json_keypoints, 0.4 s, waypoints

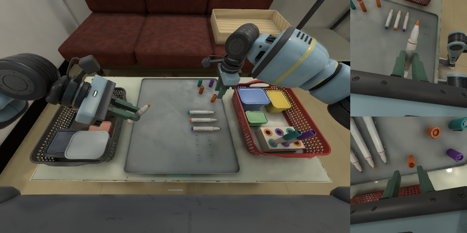R 657 -191 79, -2 -1 -100, 100 1 -2, 36. L 485 115 179, 2 -74 -67, -100 -2 0, 15. Base. Head 0 60. Camera 310 0 468, 50 0 -87, 0 -100 0
{"right": {"points": [659.3, -189.5, 198.9, 629.4, -191.2, 79.4, 685.1, -190.5, 78.5]}, "left": {"points": [482.8, 203.8, 259.7, 467.5, 114.4, 179.3, 502.3, 115.1, 179.4]}, "base": [0.0, 0.0, 0.000], "head": [0.001, 1.047]}

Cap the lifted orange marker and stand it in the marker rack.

{"right": {"points": [666.3, -182.7, 194.9, 637.3, -184.2, 75.2, 693.0, -183.6, 74.7]}, "left": {"points": [482.5, 203.4, 259.7, 474.6, 114.2, 179.2, 494.5, 114.7, 179.3]}, "base": [0.0, 0.2, 0.000], "head": [-0.001, 1.047]}
